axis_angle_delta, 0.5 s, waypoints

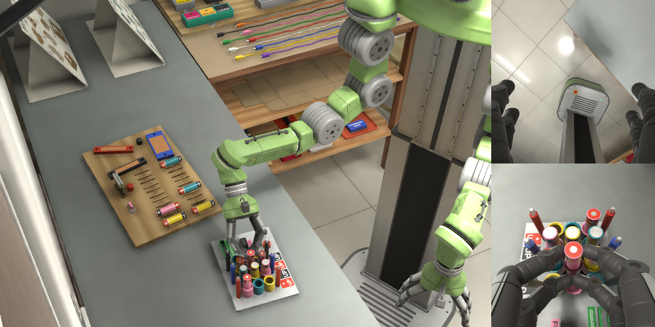R 585 -194 87, 39 57 -72, 84 -55 2, 15, tips 18 -15 147, 18 16 147, -18 5 144, -18 -7 144. L 491 274 160, 0 0 -100, 31 -95 0, 126, tips 18 74 147, 18 -74 147, -18 -74 147, -18 74 147. Base. Camera 1392 463 1415, -55 -46 -70, -63 78 -1

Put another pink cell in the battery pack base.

right position: 0.0 -0.1 -0.1; gripper: 2.1; thumb: 0.0 -0.4 0.0; index: 0.0 0.3 0.0; middle: 0.0 0.4 0.0; ring: 0.0 -0.4 0.0
left position: 0.0 -0.1 0.0; rotation: 0.89 -0.36 -0.29 0.2
base: 0.0 0.0 0.0
